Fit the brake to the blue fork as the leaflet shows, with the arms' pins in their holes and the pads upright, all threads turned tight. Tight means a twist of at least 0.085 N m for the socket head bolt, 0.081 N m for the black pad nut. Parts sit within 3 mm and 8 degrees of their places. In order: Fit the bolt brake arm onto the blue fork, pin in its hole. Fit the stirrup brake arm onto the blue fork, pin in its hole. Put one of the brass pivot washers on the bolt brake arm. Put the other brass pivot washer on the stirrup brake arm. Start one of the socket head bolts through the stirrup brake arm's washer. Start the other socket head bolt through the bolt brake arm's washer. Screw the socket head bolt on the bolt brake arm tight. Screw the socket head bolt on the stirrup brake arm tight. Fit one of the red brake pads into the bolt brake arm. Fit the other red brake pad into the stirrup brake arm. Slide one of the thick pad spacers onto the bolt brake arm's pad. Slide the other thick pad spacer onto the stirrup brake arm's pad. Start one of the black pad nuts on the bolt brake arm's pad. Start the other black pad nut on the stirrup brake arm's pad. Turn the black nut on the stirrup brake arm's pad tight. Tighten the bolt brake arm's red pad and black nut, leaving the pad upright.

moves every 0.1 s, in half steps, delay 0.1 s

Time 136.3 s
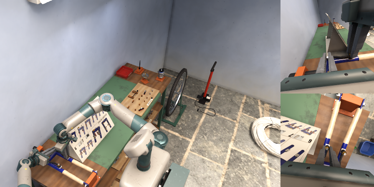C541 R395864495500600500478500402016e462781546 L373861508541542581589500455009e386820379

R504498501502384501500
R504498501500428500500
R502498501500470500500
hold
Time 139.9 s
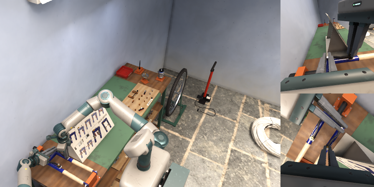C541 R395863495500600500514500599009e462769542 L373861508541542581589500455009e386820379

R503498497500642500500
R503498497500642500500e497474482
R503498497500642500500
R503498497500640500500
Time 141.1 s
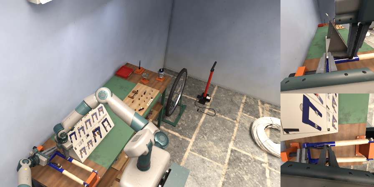C541 R395863495500600500578500437009e460755532 L373861508541542581589500455009e386820379

hold
R503498497500498500510
R503498497500498500507
hold
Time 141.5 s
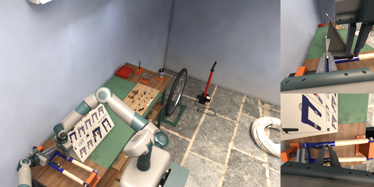C541 R395863494500600500578500437017e460755532 L373861508541542581589500455009e386820379

hold
R502498501498474501500
R502498501499430502500
R504498501500388500500
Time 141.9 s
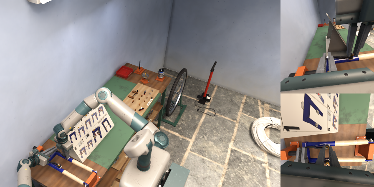C541 R395863494500600500582500443016e460755532 L373861508541542581589500455009e386820379

R504500501500366500500
R502500501500360500500
R502500501500358500500
R502498501500356500500
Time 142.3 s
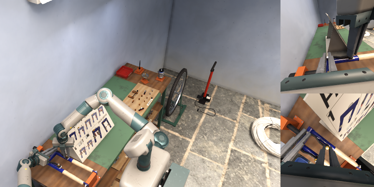C541 R395863494500600500599500517016e461761537 L373861508541542581589500455009e386820379

R502498501500358500500e501534517
R502498501499358502500
R502500499499358502500
R504500501500358500500
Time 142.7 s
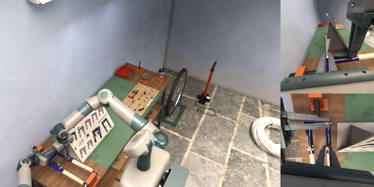C541 R395863494500600500552500586016e461766540 L373861508541542581589500455009e386820379

R502498501500358500500e496530507
R502498501500358500500
R502498499499358502500
R502500499500358500500
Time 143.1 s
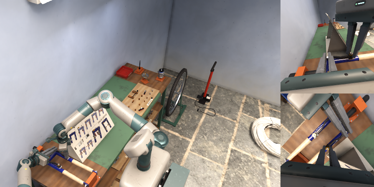C541 R395863495500600500470500595016e462771542 L373861508541542581589500455009e386820379

R502498499500358500500
R502498501500358500500e499520504
R502498501500358500500
R504498501500356500500
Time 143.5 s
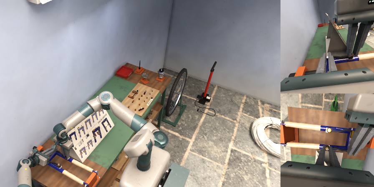C541 R395863494500600500409500541016e462775544 L373861508541542581589500455009e386820379

R502500501500356500500
R502500501500358500500
R502500499500358500500e498520501
R502498501500358500500
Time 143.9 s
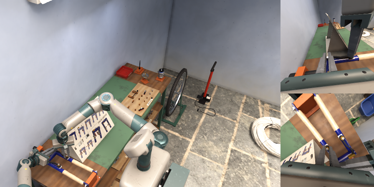C541 R395863495500600500409500458016e462778545 L373861508541542581589500455009e386820379

R502498499500358500500
R502498499500384500500
R504498499500428500500
hold
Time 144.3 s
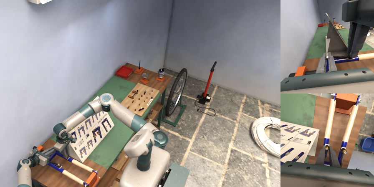C541 R395863494500600500465500406016e462781546 L373861508541542581589500455009e386820379

hold
hold
hold
R502498501500500500484
hold
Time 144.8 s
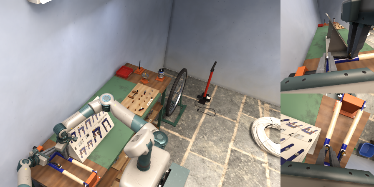C541 R396863494500600500472500404016e462781546 L373861508541542581589500455009e386820379

hold
hold
R501498498499526502500
R501498498499570502500e497492495
R501498498500612500500
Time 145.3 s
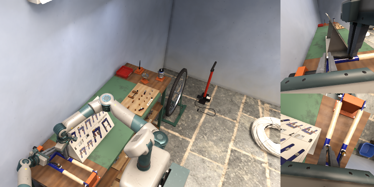C541 R396863495500600500469500405009e462781546 L373861508541542581589500455009e386820379

R501498498500634500500
R501498498500642500500
R502498499500642500500
R502498499500642500500e498484493
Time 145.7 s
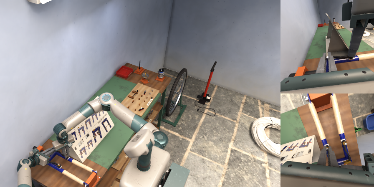C541 R396863495500600500414500449009e462779545 L373861508541542581589500455009e386820379

R502498499500642500500
R502498499500642500500
R502498499500642500500
R502498499500642500500e497484491
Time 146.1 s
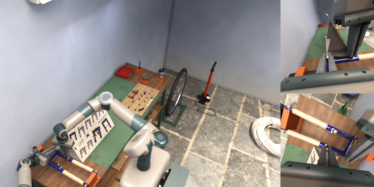C541 R395863495500600500405500530009e462776544 L373861508541542581589500455009e386820379

R504498499500642500500
R504498499500644500500
R504498499500644500500
R505498497500644500500e496478486
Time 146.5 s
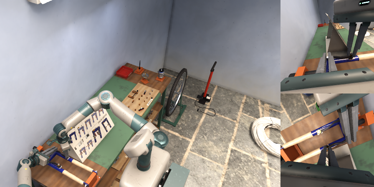C541 R395863495500600500460500592009e462772543 L373861508541542581589500455009e386820379

R505498497500642500500
R505498497500642500500
R505498497500642500500
R503498497500642500500e494476479
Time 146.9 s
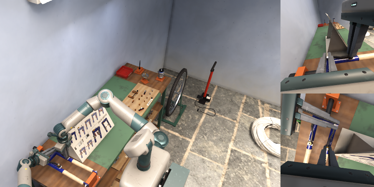C541 R395863495500600500542500591009e462768541 L373861508541542581589500455009e386820379

R503498497500642500500
R501498498500644500500
R502498499500644500500
R502498501500644500500
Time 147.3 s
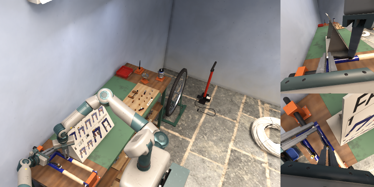C541 R396863494500600500596500528009e461762538 L373861508541542581589500455009e386820379

R502498501500642500500e494468471
R504498501500618500500
R504498501500572500500
hold
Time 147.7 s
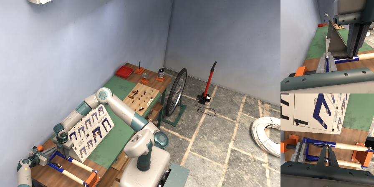C541 R395863494500600500586500449009e461756534 L373861508541542581589500455009e386820379

hold
hold
R504498499500500500500
hold
hold
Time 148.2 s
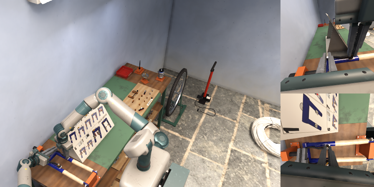C541 R395863495500600500578500438009e461755533 L373861508541542581589500455009e386820379

hold
R504498499500498500510
R504498499500498500507
hold
hold
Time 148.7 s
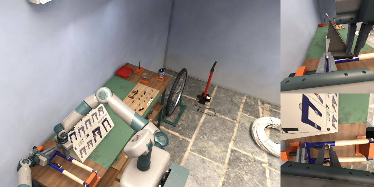C541 R395863494499600500578500438015e461755533 L373861508541542581589500455009e386820379

R502498501500474500500
R502498501500428500500
R504498501500384500500
R504500501500360500500
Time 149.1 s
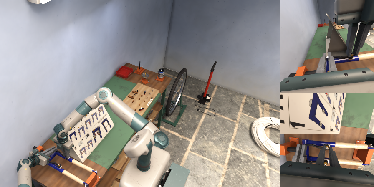C541 R395863494500600500591500458016e461756534 L373861508541542581589500455009e386820379

R504498501500354500500
R502500499500352500500
R500498500500378500500
R502500501500424500500
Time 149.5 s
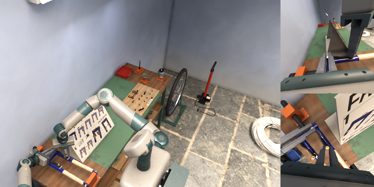C541 R396863494500600500591500542016e461763539 L373861508541542581589500455009e386820379

R502498501500468500484
hold
hold
hold
R502498499499528502500e495492490
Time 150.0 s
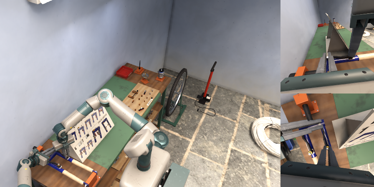C541 R396863495500600500579500561009e461766540 L373861508541542581589500455009e386820379

R502498499501574502500
R502498499500618500500
R502498499500640500500
R502498501500648500500
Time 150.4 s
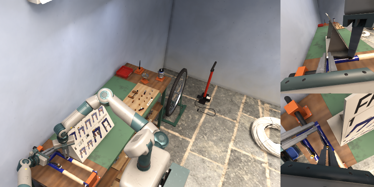C541 R396863495500600500595500531009e461762538 L373861508541542581589500455009e386820379

R502498501500648500500
R504498499500622500500
R504498499500576500500
hold
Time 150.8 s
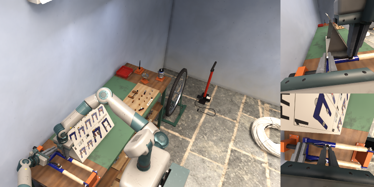C541 R395863494499600500586501450009e461757534 L373861508541542581589500455009e386820379

hold
hold
hold
R504498499499500498510 L502498501499500502515
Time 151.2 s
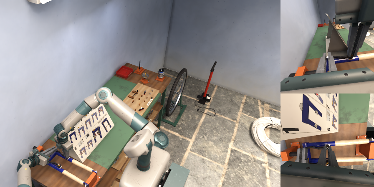C541 R395863495499600500578501438009e461756533 L373861508541542581589500455009e386820379

R504498499499500498507
hold
R502498501500498500500
R502496501500474500500 L502486494
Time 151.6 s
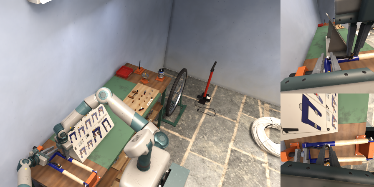C541 R395863494500600500578500437016e461756533 L373861508541543581589500455024e386820379

R502490501500430500500 L498468487
R504486499500388500500 L486462469
R504482499499366502500 L476476447
R504482501499360502500e502526520 L470496433
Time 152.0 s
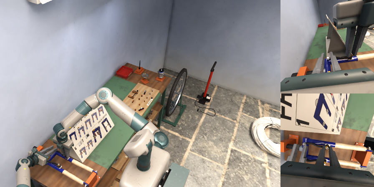C541 R395862494501600500594499466016e461758535 L372858506541543581589500455024e385818377

R502482501499360502500 L468508432
R501482498502360501500 L476508447
R501486496502360501500 L486504469
R500490494500360500500
